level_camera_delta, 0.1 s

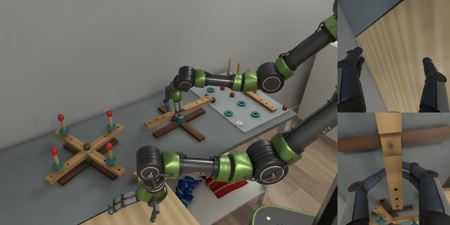R 22 939 1193, -6 100 -7, 63 -2 -77, 27, tips 0 -22 143, 12 23 147, -12 22 146. L -108 881 601, -53 85 -6, 84 53 9, 126, tips 0 75 145, 12 -74 147, -12 -74 147. Base. Camera 1033, 0 62 79, 100 -1 0

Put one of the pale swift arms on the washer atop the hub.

R500503500500499498485t500529486i500473488m500473490 L500500500 B500500500
